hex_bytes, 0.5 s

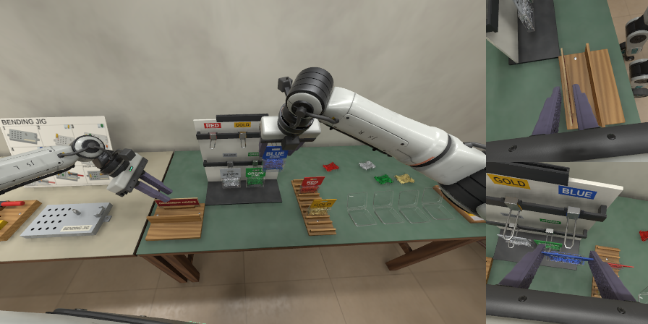R 103 337 388, -2 89 46, 100 0 5, 80. L -275 494 332, 52 86 2, 5 0 -100, 22. Base. Head 7 45. Camera 1357, 0 70 71, 100 0 0

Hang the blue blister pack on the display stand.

92180589C800800800646800800800800800800D48800800800800800
